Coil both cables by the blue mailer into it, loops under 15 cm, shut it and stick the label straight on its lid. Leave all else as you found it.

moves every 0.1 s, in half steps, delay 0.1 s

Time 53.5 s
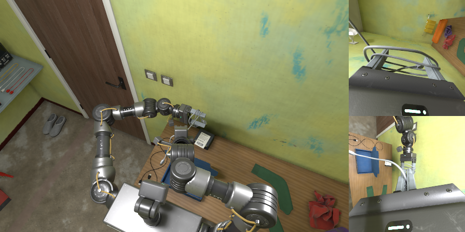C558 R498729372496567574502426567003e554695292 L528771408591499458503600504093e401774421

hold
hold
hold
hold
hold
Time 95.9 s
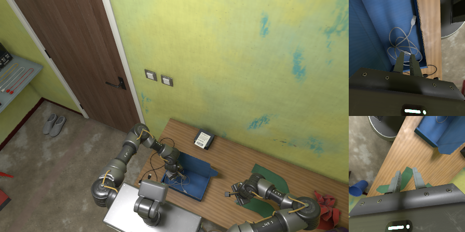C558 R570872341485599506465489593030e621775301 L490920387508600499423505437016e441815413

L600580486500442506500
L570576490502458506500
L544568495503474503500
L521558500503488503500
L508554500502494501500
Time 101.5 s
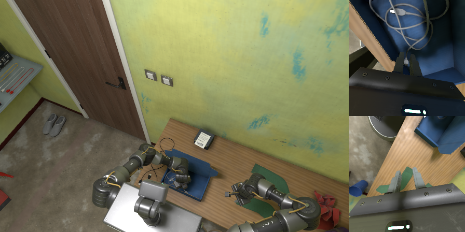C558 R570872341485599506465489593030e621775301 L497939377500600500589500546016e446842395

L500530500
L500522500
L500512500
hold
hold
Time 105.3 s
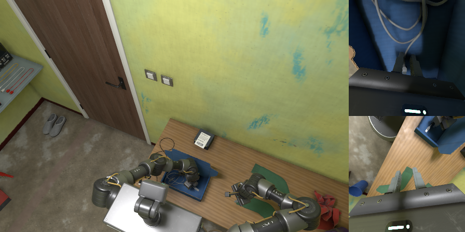C558 R570872341485599506465489593030e621775301 L512949382500600500569500572018e461845382

L500490500
L500478500
L499464498
L497450497
L494442495e485476535
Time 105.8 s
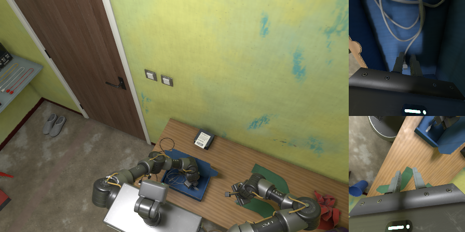C558 R570872341485599506465489593030e621775301 L512944382500600500569500572018e460844385

L491434490500506500503
L483428486500512500500
L477422479500516500506e479466542
L471422477500520500500e488450545
L471430477499520502500e498442542
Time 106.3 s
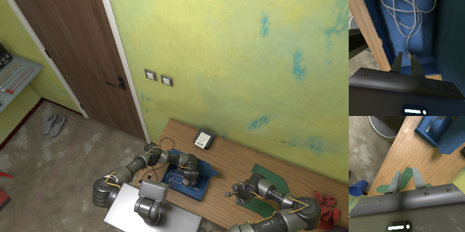C558 R570872341484599506465489593030e621775301 L509927378501600501575499566024e454838394

L476448482499516502500e506446534
L486470487e507462519
L494486493
L498496499498502501500
hold
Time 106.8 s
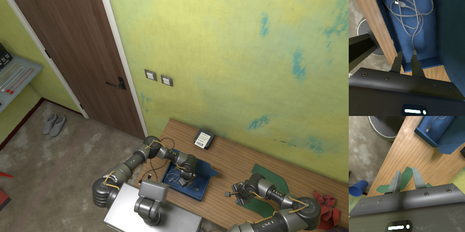C558 R570872341484599506465489593030e621775301 L505917375500600500580500560024e455827401

hold
L494502500500512500500e504488505
L487504499500526500500e505476511
L475506501500550500500e498474515
L466508504500570500497
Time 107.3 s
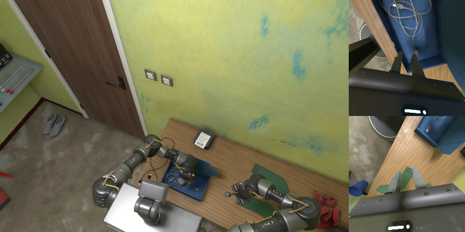C558 R570872341485599506465489593030e621775301 L503918375500600500587500550024e455825402

L457510504500586500500
L454512505500592500500
L456512505498592501500
L456514505498592501500
L459516508496594499500e480480518
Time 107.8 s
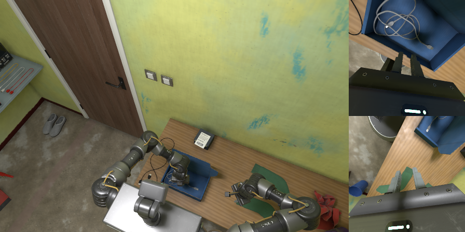C558 R570872341485599506465489593030e621775301 L493921376500600500598500481021e450821406

L458518514494594500497
L460520520491594498500
L461522522489594499495
L461524522489590499500e470502511
L466522518491582498500e475508507
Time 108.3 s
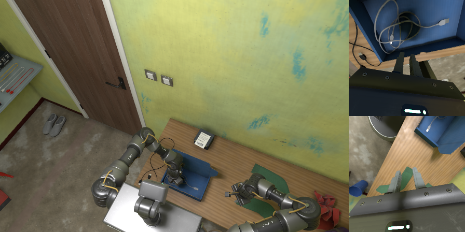C558 R570872341485599506465489593030e621775301 L484926380498600494556496417016e445817410

L473518514494564500500e476512505
L482512509496546499500e482512501
L491506505496524499500e485510500
Le492506500
hold
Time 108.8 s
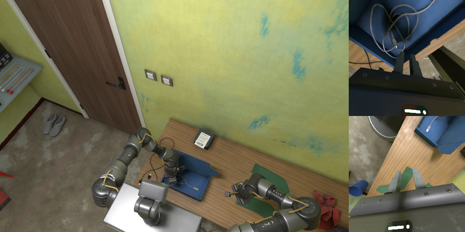C558 R570872341485599506465489593030e621775301 L479929383496599490518491402016e440820411

hold
hold
L499502511510504497500
L498506523519510493503
L498514544532516487500e479516500
L500520558541520482504e466526499
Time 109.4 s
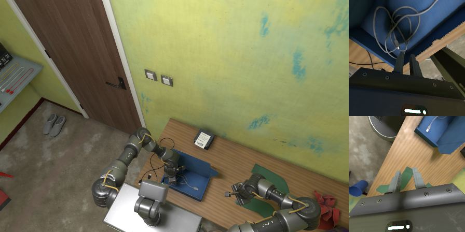C558 R570872341485599506465489593030e621775301 L479929385498600496515496401016e440820411

L501528560543520481500e459538495
L501530554537518485500e460538493
L500534537524510491500e469538488
L503534524e477536486
L504536513504502499500e481536485
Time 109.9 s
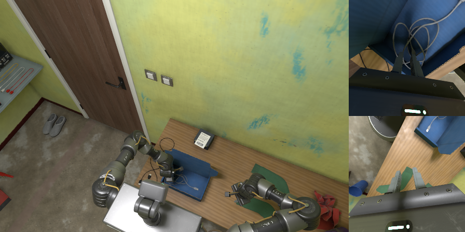C558 R570872341485599506465489593030e621775301 L479936397511597523502523403020e432827410

L505534509e487532485
L502526506e495520489
L504516505499500498480
L501508502
hold
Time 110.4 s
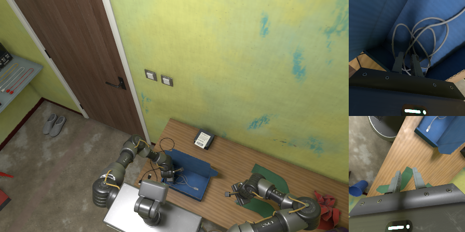C558 R570872341485599506465489593030e621775301 L480943400511596525502525403020e430833407

hold
hold
hold
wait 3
L502500499502500501500
L504500501502504501500
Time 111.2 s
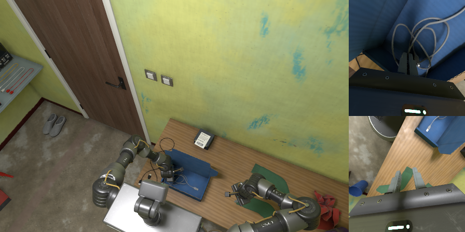C558 R570872341485599506465489593030e621775301 L480943400512596525502525403003e430834407

L510498505504510501500
L515498510509514502500
L524498510511518501500
L528498509513522502500e521504494
L530500510514526504500e514510492
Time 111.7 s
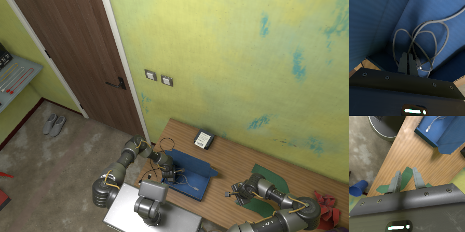C558 R570872341485599506465489593030e621775301 L483943401513595528493529405003e433833406

L529502506514526504500e518512489
L526504505513524502500e518508489
L520504505511518503513e514506490
L513504502507512502500
L508502500504506501500
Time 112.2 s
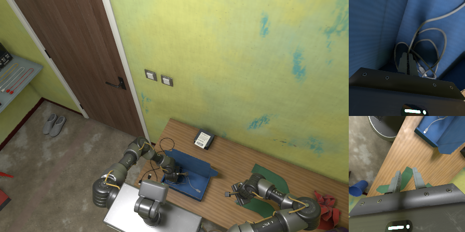C558 R570872341485599506465489593030e621775301 L489943403516592536474539412003e437835404

hold
hold
L498496499
L497490497500502500500
L496480493
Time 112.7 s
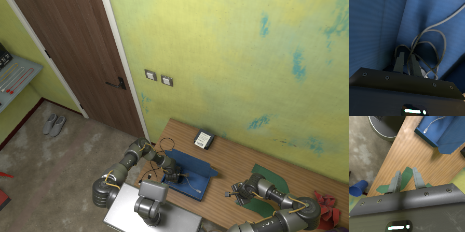C558 R570872341485599506465489593030e621775301 L490944403517591537472540413016e438836404

L495468489501504502500
L491456484501506502500
L488448479501510504500
L477446478498516507500
L464444475495526510505
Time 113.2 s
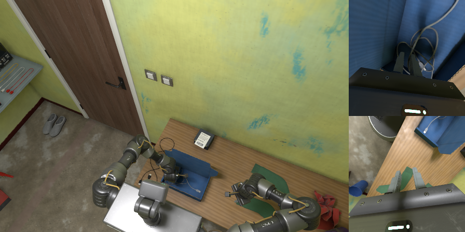C558 R570872341485599506465489593030e621775301 L489935400518591537467541415016e436831407

L447442476490540515500
L434442473485552519508
L430442474483556521500e442444536
L431448478485554521500e441454527
L445458483488542516500e455466517
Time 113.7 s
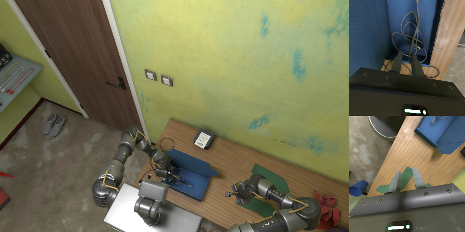C558 R570872341484599506465489593030e621775301 L476921394516596523437528428024e428818415

L463472488491528511500
L481486493493514506500
L493496496497506503500
hold
L500500500
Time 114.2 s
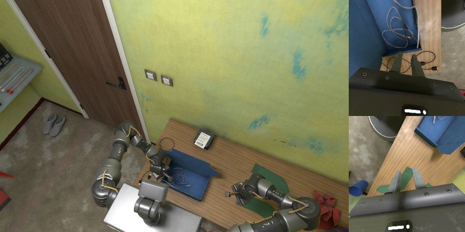C558 R570872341485599506465489593030e621775301 L468915391512598514420518442024e421813418

hold
L502500491504496499500
L507502473507486496500
L513506451514474492504
L519512436519462488500
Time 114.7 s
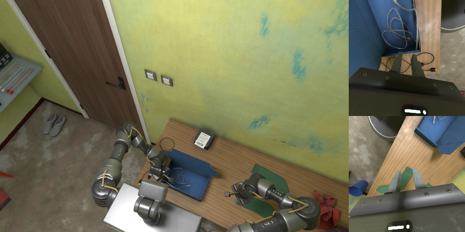C558 R570872341485599506465489593030e621775301 L469915388513598517424521439024e423814417

L524516433524458483500e601588439
L526524445524460481500e591596428
L525532464519466480500e572580431
L517536487513478486500e539550453
L511534503508488491500e508528479
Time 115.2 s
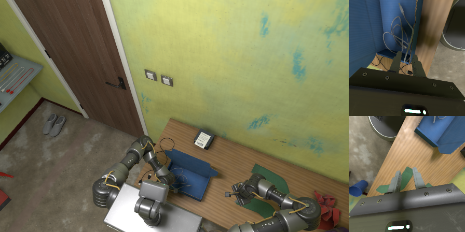C558 R570872341485599506465489593030e621775301 L474921376518591537450541424028e442831405

L505526511e490514495
L503518510502498499472e488506501
hold
hold
L501500498
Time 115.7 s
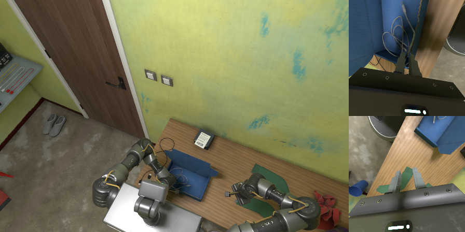C558 R570872341485599506465489593030e621775301 L475926377518590540453544423004e442835402

hold
hold
L498500501
hold
hold
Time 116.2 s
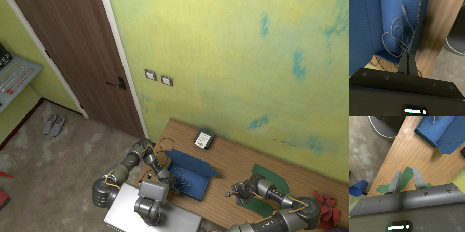C558 R570872341485599506465489593030e621775301 L475926377518590540453544423003e442835402

hold
L503500503498500501500
L507500510496500501500
L512500519492498502500
L518502526488496503500
L522502531487496504500
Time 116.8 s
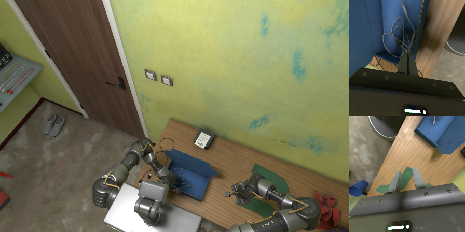C558 R570872341485599506465489593030e621775301 L477926379518591538453542422003e441833404

L525504535487496504500
L526508532486496502500
L525514530488496503500
L525518528488496503500
L527520528488496503500
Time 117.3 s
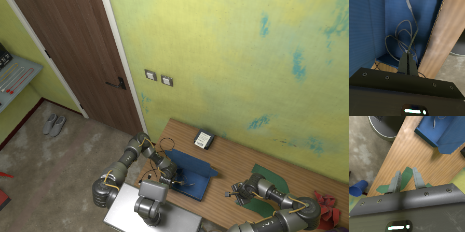C558 R570872341485599506465489593030e621775301 L482928386513595529455532417003e438828408

L525520528488494503500
L524522526488496503500
L524524524490496503500
L521526523492496502500
L520528519494496502500
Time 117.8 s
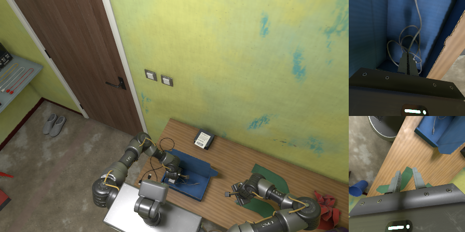C558 R570872341485599506465489593030e621775301 L488933393509597521457522413003e440828407

L518530518494496502500
L520528517494498502500
L518526518494498502500
L513522515494498502500
L502518508494498502500
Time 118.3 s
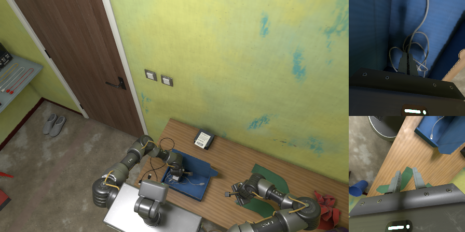C558 R570872341485599506465489593030e621775301 L493940398507599516459517410003e444831404

L493510504494498502517
L487506499494500502500
L483504499494500502537
L487504498
L491502498496500501500
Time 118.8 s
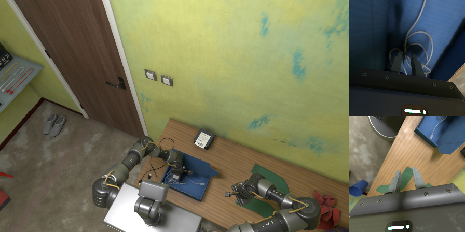C558 R570872341485599506465489593030e621775301 L492943398505599511460512409031e444832404

L498500499
hold
hold
hold
L500498500
L499494498
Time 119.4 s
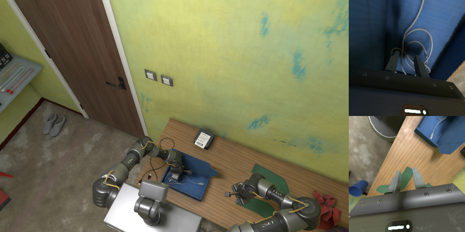C558 R570872341485599506465489593030e621775301 L491943398505599509460510409040e443832404

L499484496
L496476495
L496468495
L494462493
L491456492501504502500
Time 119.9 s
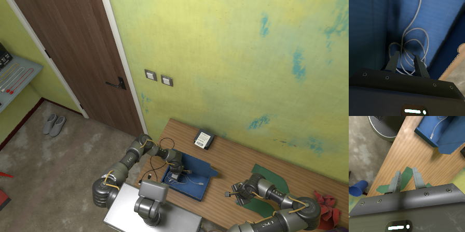C558 R570872341485599506465489593030e621775301 L490938397505599509460510409040e442830406

L485452490501510502495
L471448486501522502500
L458442483501530504491
L449440482501538504500
L449442482501538504500
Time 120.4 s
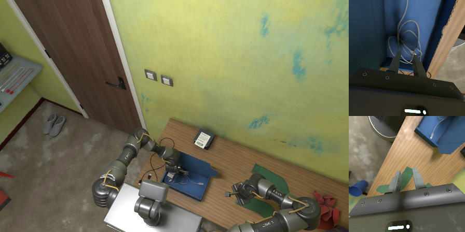C558 R570872341484599506465489593030e621775301 L484925394505599510446511416031e438821411

L458456485501530504500
L472470489501520504500
L486484496501510502500
hold
hold
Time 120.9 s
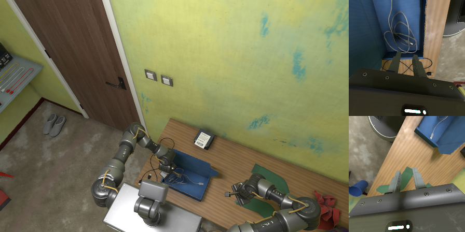C558 R570872341485599506465489593030e621775301 L476917391505599510431510428031e433813416

hold
L519506494500494500497
L544512487499486498492
L583520478497472497500
L611528472497462497487
L630534468499456496500
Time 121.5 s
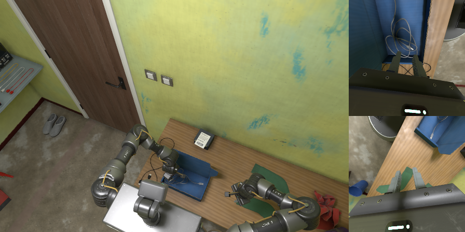C558 R570872341485599506465489593030e621775301 L484919390505599509438510422031e439816413

L632542468499454496500
L616550477499456496500
L598558486497462497500
L576562495497468497500
L558562500499476496500
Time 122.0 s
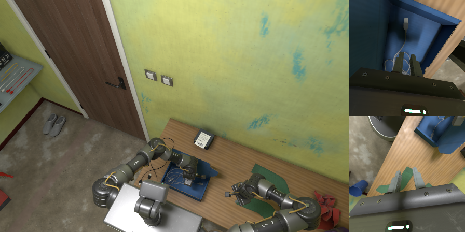C558 R570872341485599506465489593030e621775301 L513930383503600508469509405018e462828396

L537558504499484498500
L520550505
L508544506
L503540503501500498500
L499536504
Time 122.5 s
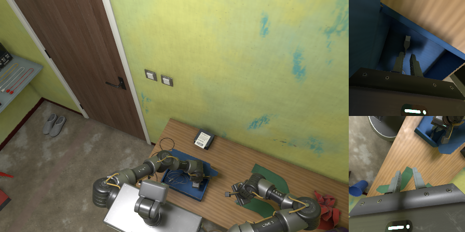C558 R570872341485599506465489593030e621775301 L522943384503600507481508402018e471836382

L501526502
L501516502
L501508502500500500482
hold
hold
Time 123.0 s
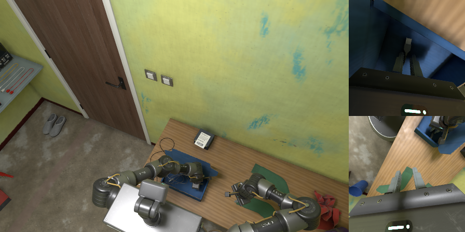C558 R570872341485599506465489593030e621775301 L522949384504600508481508402014e472839377

hold
hold
hold
hold
L496500499501506502500
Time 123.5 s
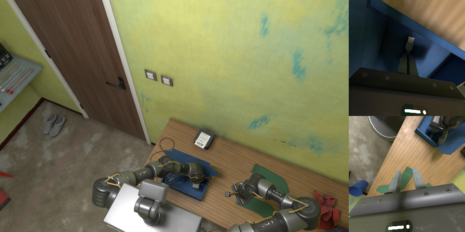C558 R570872341485599506465489593030e621775301 L522949384504600507481508402003e472839376

L494498500501516502500
L489494499503536503500e485498519
L485492500503552503500e481496528
L479492500502564506500e477494529
L475494501502570506500e481490528
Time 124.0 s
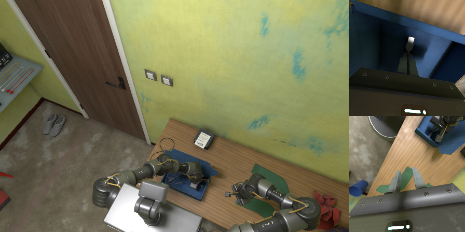C558 R570872341485599506465489593030e621775301 L520948384504600508457509410003e470839379

L473496500502572506500e483488528
L475500499502572506500
L473502501502572506500
L473502501502572506500
L473502501504572505500
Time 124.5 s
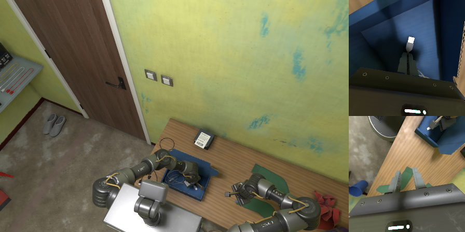C558 R570872341485599506465489593030e621775301 L513948384504600508413507451003e467836386

L473504501504572505500
L475504501504572505500
L475504501504568505500e499486513
L479504500504558505500e500490508
L484504501504544505515e509486502
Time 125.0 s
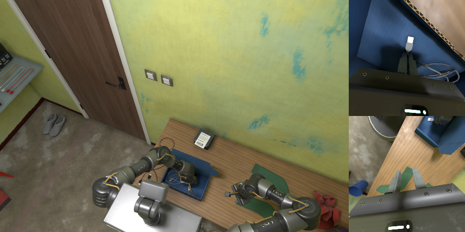C558 R570872341485599506465489593030e621775301 L508948385504600509400504507003e467831389

L492502500502528501500e514486498
L496500501502514501517
hold
hold
hold
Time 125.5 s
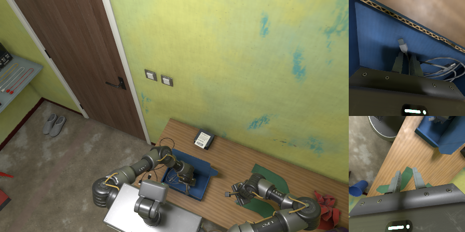C558 R570872341485599506465489593030e621775301 L506949385504599510403502525020e469829390

hold
L499496498
L499492498
L499480498
L499470498e489486520
